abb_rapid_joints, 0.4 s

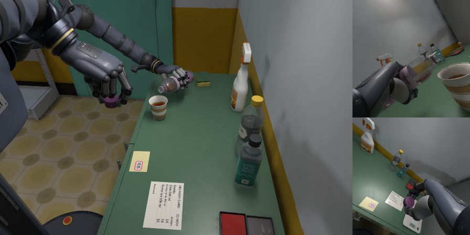R joints 123 11 -92 117 -95 89 -75, 399 54 1203, 0 0 -100, 100 3 0, 24, tips 15 27 124, 24 65 125, 6 65 125, -10 43 55, -22 42 51. L joints 45 82 -88 72 36 54 50, 503 485 949, 54 -48 -69, -65 28 -70, 24, tips 16 -28 122, 21 -70 124, 4 -63 123, -12 -66 121, -27 -75 109. Torso joints 763. Camera 594 -354 1506, -10 76 -65, 99 11 -2
T_ROB_R: MoveAbsJ [122.9,11.1,-91.6,117.0,-94.9,88.6,-75.1], vmax, fine, tool0;
T_ROB_R: g_MoveTo 23.7;
T_ROB_R: Set_thumb [14.7,26.5,124.1];
T_ROB_R: Set_index [23.7,65.4,125.5];
T_ROB_R: Set_middle [5.6,65.0,124.8];
T_ROB_R: Set_ring [-10.4,43.3,55.3];
T_ROB_R: Set_little [-22.1,42.1,50.6];
T_ROB_L: MoveAbsJ [44.7,81.8,-88.2,72.5,35.7,53.9,50.3], vmax, fine, tool0;
T_ROB_L: g_MoveTo 24.2;
T_ROB_L: Set_thumb [16.2,-27.5,122.2];
T_ROB_L: Set_index [21.2,-70.3,124.1];
T_ROB_L: Set_middle [4.3,-63.3,122.5];
T_ROB_L: Set_ring [-12.3,-66.0,121.5];
T_ROB_L: Set_little [-27.1,-75.0,108.6];
Set_torso [763.4];

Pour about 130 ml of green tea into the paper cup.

T_ROB_R: MoveAbsJ [122.9,11.3,-91.6,117.2,-94.8,88.6,-75.0], vmax, fine, tool0;
T_ROB_R: g_MoveTo 8.7;
T_ROB_R: Set_thumb [17.2,53.9,115.0];
T_ROB_R: Set_index [21.1,49.8,120.4];
T_ROB_R: Set_middle [6.0,52.5,120.2];
T_ROB_R: Set_ring [-10.8,42.8,55.6];
T_ROB_R: Set_little [-21.7,42.0,50.7];
T_ROB_L: MoveAbsJ [47.0,84.6,-87.3,79.4,34.4,50.2,63.4], vmax, fine, tool0;
T_ROB_L: g_MoveTo 9.4;
T_ROB_L: Set_thumb [17.2,-50.7,115.5];
T_ROB_L: Set_index [20.9,-57.3,121.9];
T_ROB_L: Set_middle [4.3,-63.2,122.5];
T_ROB_L: Set_ring [-12.4,-66.8,121.5];
T_ROB_L: Set_little [-27.3,-72.1,108.6];
